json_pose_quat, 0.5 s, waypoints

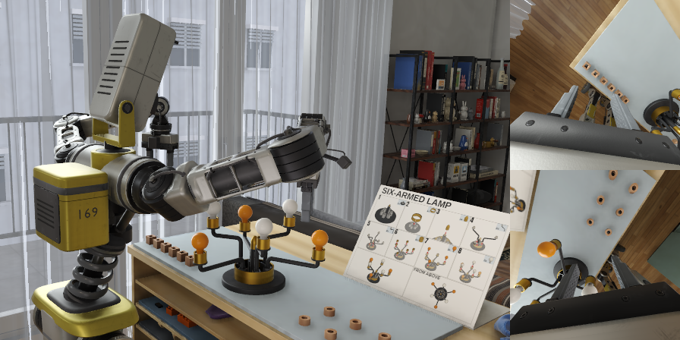R 386 -305 268, 0 0 -100, -79 -61 0, 59. L 391 349 268, 0 0 -100, 43 -90 0, 60. Base. Camera -585 -1176 613, 66 73 -18, 74 -67 3
{"right": {"position": [0.386, -0.305, 0.268], "rotation": [0.002, -0.897, 0.441, 0.001], "gripper": 0.059}, "left": {"position": [0.391, 0.349, 0.268], "rotation": [0.002, -0.975, -0.221, -0.001], "gripper": 0.060}, "base": [0.000, 0.000, 0.000]}

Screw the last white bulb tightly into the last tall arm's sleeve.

{"right": {"position": [0.390, -0.351, 0.267], "rotation": [-0.003, -0.897, 0.443, -0.005]}, "left": {"position": [0.391, 0.350, 0.267], "rotation": [0.002, -0.976, -0.219, -0.002]}}
